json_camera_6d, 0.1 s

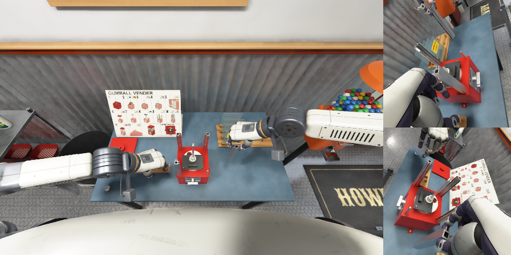R 167 74 595, 0 55 83, -95 -27 18, 8, tips 15 30 124, 16 60 126, 7 45 62, -10 42 56, -22 41 51. L -128 173 600, 0 57 82, -86 41 -28, 20, tips 15 -23 124, 15 -71 125, 6 -44 74, -10 -40 66, -21 -39 59. Base. Head 0 56. Camera 864, 0 -56 -83
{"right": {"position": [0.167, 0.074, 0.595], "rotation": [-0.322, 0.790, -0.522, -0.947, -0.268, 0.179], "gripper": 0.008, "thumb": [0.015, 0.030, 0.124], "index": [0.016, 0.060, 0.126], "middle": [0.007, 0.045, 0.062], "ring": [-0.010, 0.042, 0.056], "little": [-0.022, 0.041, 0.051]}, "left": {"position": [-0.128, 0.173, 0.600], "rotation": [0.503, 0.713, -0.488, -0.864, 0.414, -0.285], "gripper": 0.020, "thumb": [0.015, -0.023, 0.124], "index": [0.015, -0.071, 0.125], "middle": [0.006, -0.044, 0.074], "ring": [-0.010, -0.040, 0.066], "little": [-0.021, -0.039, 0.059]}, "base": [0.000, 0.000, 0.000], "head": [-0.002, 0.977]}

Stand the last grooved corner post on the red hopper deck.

{"right": {"position": [0.113, 0.086, 0.566], "rotation": [-0.144, 0.820, -0.555, -0.990, -0.124, 0.074], "gripper": 0.000, "thumb": [0.017, 0.046, 0.119], "index": [0.018, 0.044, 0.120], "middle": [0.007, 0.044, 0.063], "ring": [-0.010, 0.042, 0.056], "little": [-0.021, 0.040, 0.052]}, "left": {"position": [-0.128, 0.173, 0.600], "rotation": [0.503, 0.713, -0.489, -0.864, 0.415, -0.284], "gripper": 0.020, "thumb": [0.015, -0.022, 0.124], "index": [0.015, -0.071, 0.125], "middle": [0.006, -0.044, 0.074], "ring": [-0.010, -0.040, 0.065], "little": [-0.021, -0.040, 0.059]}, "base": [0.000, 0.000, 0.000], "head": [-0.003, 0.977]}
